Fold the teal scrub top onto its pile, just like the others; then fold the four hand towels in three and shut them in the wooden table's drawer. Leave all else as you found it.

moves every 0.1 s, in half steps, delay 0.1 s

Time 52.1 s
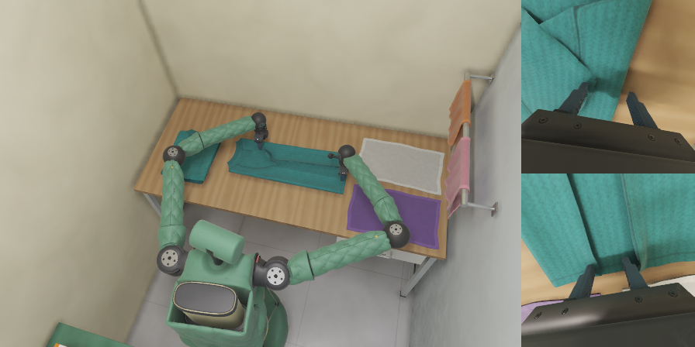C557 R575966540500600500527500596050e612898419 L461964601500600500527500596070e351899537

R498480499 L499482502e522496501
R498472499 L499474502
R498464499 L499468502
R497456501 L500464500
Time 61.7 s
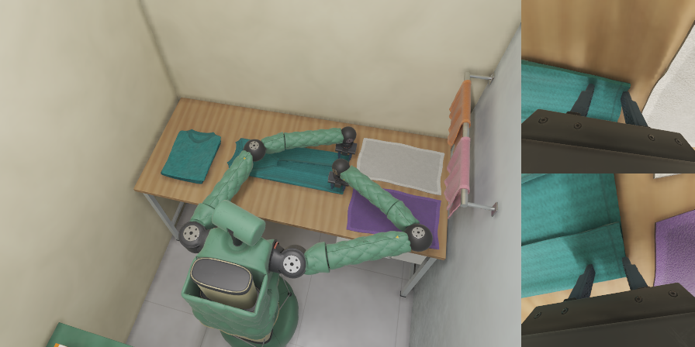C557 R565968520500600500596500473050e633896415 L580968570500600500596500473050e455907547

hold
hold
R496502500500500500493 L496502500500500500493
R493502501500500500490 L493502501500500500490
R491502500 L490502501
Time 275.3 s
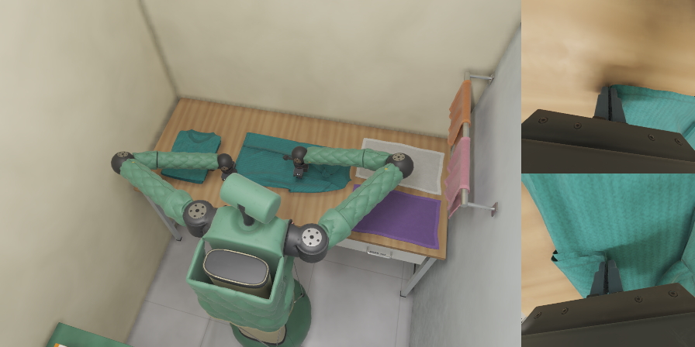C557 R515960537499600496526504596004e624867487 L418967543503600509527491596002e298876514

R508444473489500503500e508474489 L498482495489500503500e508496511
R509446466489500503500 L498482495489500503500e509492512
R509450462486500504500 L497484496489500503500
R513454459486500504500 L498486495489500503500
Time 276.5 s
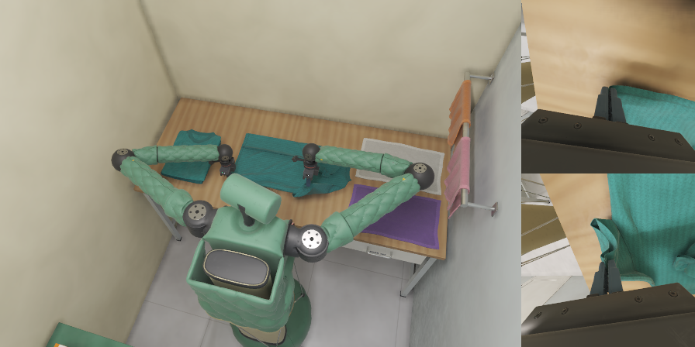C557 R526936505492595470525531592004e640858464 L415960539496599486527515595002e299872516

R522502435486500504500 L496494491491500504500
R520506434487500502500 L496494491491500504500
R520510434487500502500 L496494491492500502500
R520512438489500503500 L496494491492500502500
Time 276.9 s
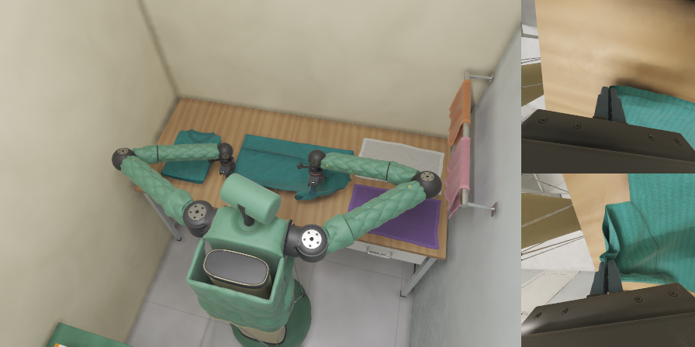C557 R531938491490591460524541588004e645861454 L414959538494598479526522594002e299872517

R517512448491500504500 L497496494495500502500
R512512457492500502500e511508476 L498496495495500502500
R507510470495500502500 L498498495
R505506482496500500500
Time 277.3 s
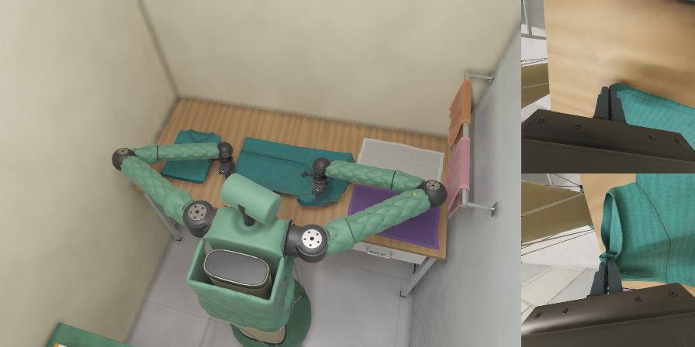C557 R534941482488589456524546586004e648864447 L413959537493597475526526593002e300872517

R503502490 L499498497
hold
hold
hold
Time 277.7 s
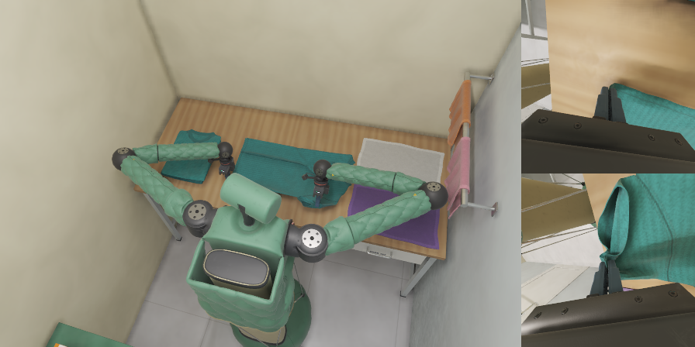C557 R534941481488588454524547585004e648864446 L413959537493597475526526593002e300872517

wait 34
R502494501 L501496498499500502500
R502488505 L502494501
R503480511502500501500 L505488503
R505470516503500499500 L508484507497500501500
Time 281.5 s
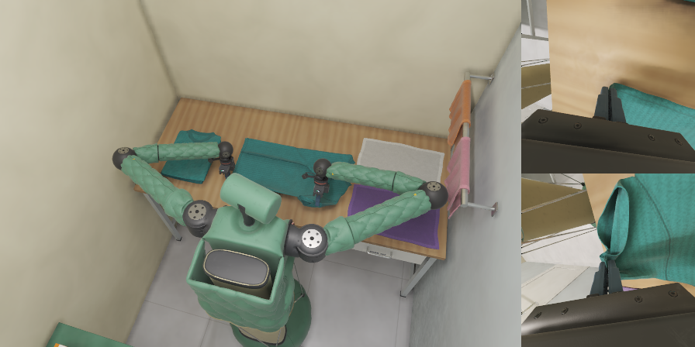C557 R535938483488589455524546585004e648863447 L414957537493596475526526593002e300872518

R507460524504500497500 L509480509496500500500
R510456533505500498500 L511480513495500502500
R511456542505500498500 L512480516495500502500
R514458549e492476519 L512480520495500502500
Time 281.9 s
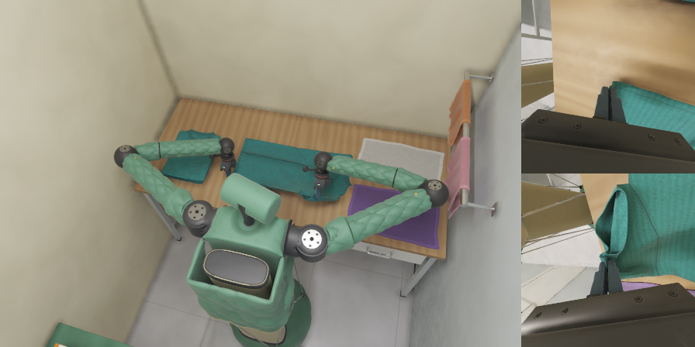C557 R536930492489590458524543587004e647859447 L416954541492595470526531592002e303871521

R515462556503500499500e489480524 L511482522495500502500
R514466558e488484526 L512486520495500502500
R517472560e486484529 L511488522496500503500e528492524
R518478562 L511490522495500502500
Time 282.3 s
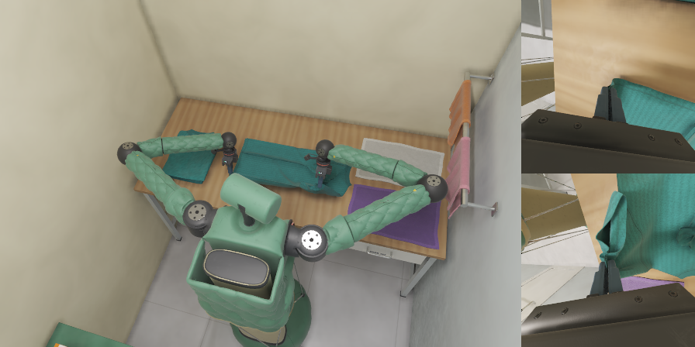C557 R539924503489591459524542587004e645854451 L418952545491594467525534591002e306870525

R519482565 L511490522495500502500
R520490563 L509494521495500502500
R519498561 L509496521496500503500
R518504562e484504537 L510500519496500503500
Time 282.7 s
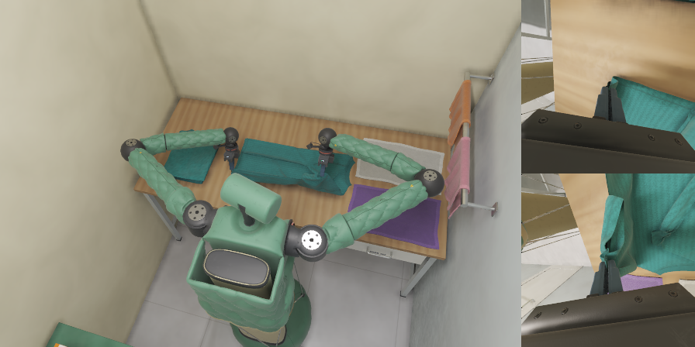C557 R543922518489590459524543587004e643854457 L420951551490592463525538589002e310869529

R522510564e480500541 L510502519496500503500
R521516562 L508504518497500501500
R519522561 L508506518496500500500
R518524555 L507508515
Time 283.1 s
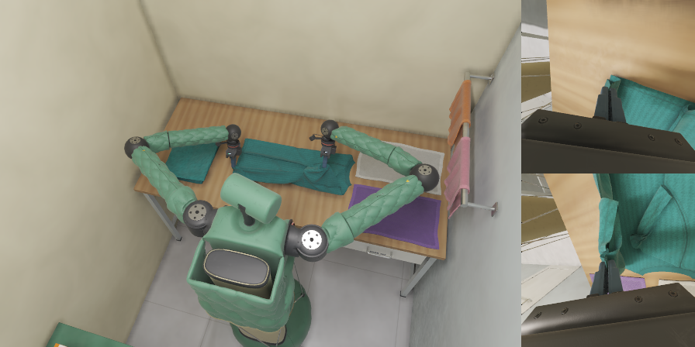C557 R547926532489590459524543587004e639855464 L422952555489591460525541588002e314870532

R519528553 L506510515497500501500
R518534551 L505510512
R514540549e477518542 L503512511
R514546544 L503514511
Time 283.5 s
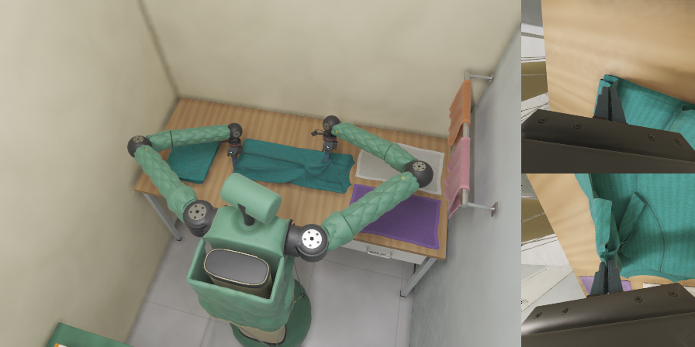C557 R550933544489590459524543587004e636858471 L423955559489591459525543587002e316871534

R514550542 L504514509
R514552537 L503516506
R511550534 L503514506e519504515
R510550528 L503514506
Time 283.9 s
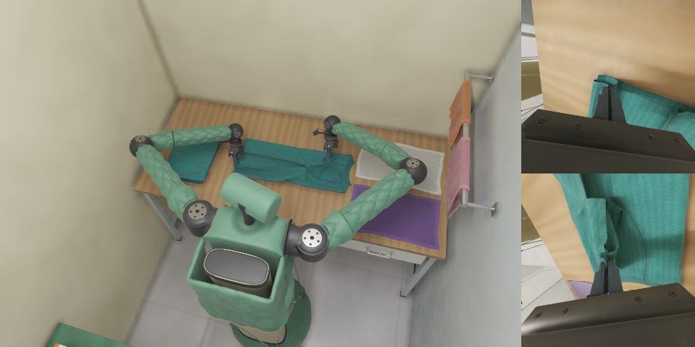C557 R553946554489590459524543587004e632864476 L424960561489591459525542587002e318872535

R508548523 L504512505
R507544517e483524527 L504510502
R505532512e482520524 L502506501
R505524507e488516518 L500504500
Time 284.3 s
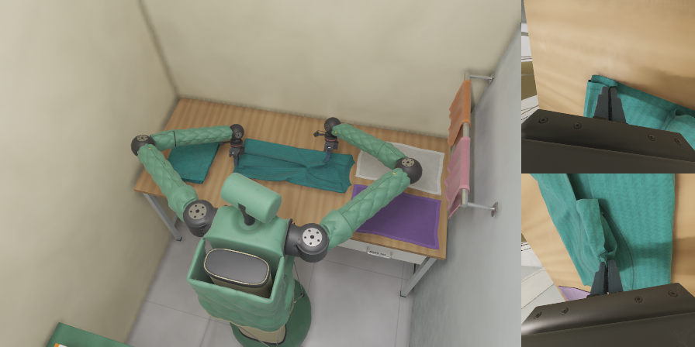C557 R554954558489590459524543587004e630868480 L424962562489591459525542587002e319873536

R504518502 L500502500
R502508501 L500500500
R502502501
R501500498 L502498496
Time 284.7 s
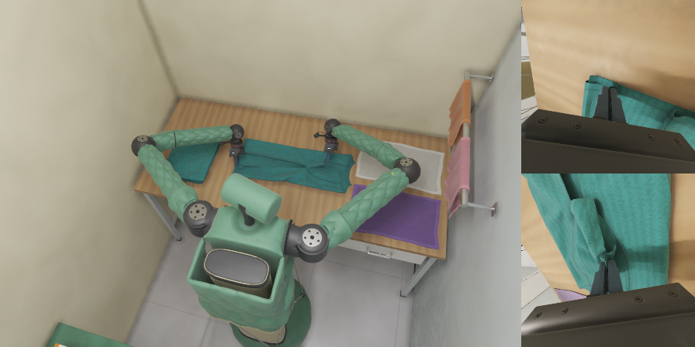C557 R554957559489591459524542587004e629869481 L424963563489591459525542587002e319874536

hold
hold
hold
R504498502 L501498498502500501500
R506500506503500499500 L500500500503500499500
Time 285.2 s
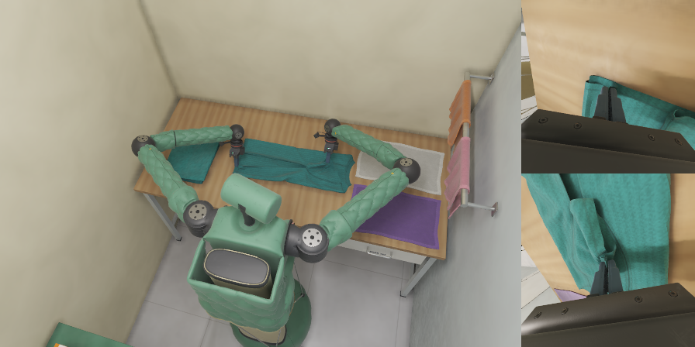C557 R555958559489591459524542587004e629869481 L424963563489591460524542587002e319874536

R508504511507500499500 L502500501505500498500
R509504516508500498500 L502502501508500498500
R512506520511500497500 L504504502511500497500
R512506520514500496504 L503504504514500496506
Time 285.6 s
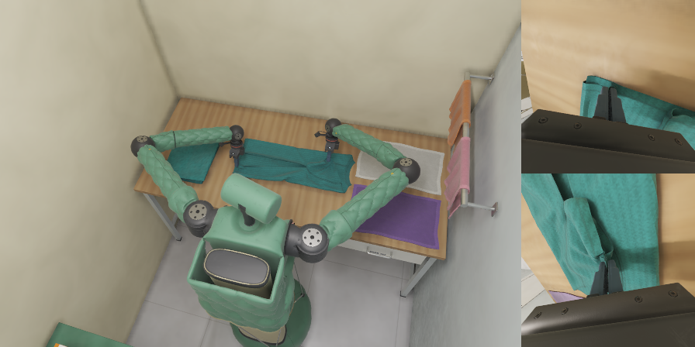C557 R557959564491593466525536590004e629869481 L424964564491594466525535590002e318874535

R510506515516500495500 L502502501516500495500
R507506508519500494512 L502502501518500496512
R504506502519500494500 L502502501519500494500
R504504502519500494506 L504502502519500494506
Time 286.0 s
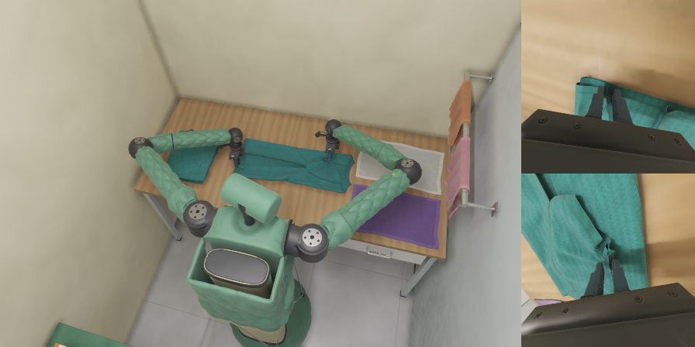C557 R558961566494597477526524594016e631869479 L424965564494597477526524594016e315874533

R503502504519500494500 L505500503517500493500
R502502508516500495500 L505498507516500495500
R505500516511500497500 L506498515513500498500
R509500525508500498500 L510498524508500498500e519500515
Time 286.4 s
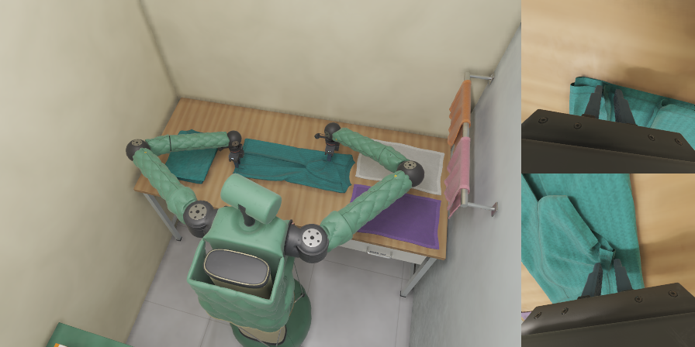C557 R558962569498599489527511596022e632869477 L426966567497599489527511596022e313875531

R510500531508500498500 L512498532506500497500e520496518
R509498530508500498500e488504518 L514498533508500498500
R509496521508500498500e489500517 L513496526508500498500
R508484514508500498500e493494512 L513486518508500498500e516504513
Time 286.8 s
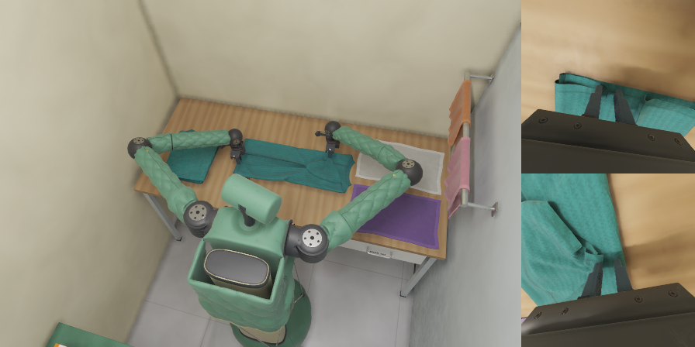C557 R560962575499600494527506596022e631868479 L428966574499600494527506596022e316873533

R510474503507500499500e500496500 L510476510507500499500
R511454501507500499503 L511458508505500498500
R512446500505500498500 L512450507505500498500
R510454499 L509456500
